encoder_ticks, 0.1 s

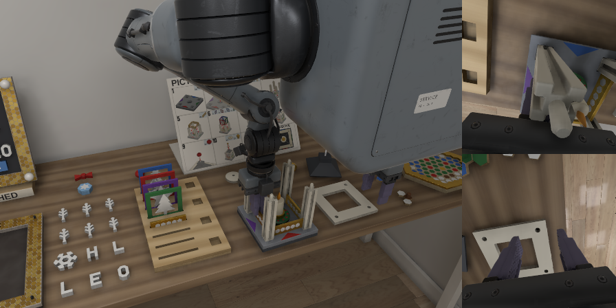R joints 66 60 -122 120 -45 -35 50, 240 -289 66, 0 0 -100, -100 1 0, 56. L joints 76 8 -126 101 -55 -21 0, 304 40 66, 0 0 -100, -1 -100 0, 5. Torso joints 671. Base. Camera -377 420 749, 76 -34 -55, -40 -92 2
2799,2735,657,3416,1534,1653,2611,56,2909,2143,613,3201,1428,1806,2052,5,671,0,0,2048

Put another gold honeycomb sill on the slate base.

2799,2735,657,3416,1534,1653,2611,56,2894,2140,606,3181,1443,1801,2037,0,671,0,0,2048
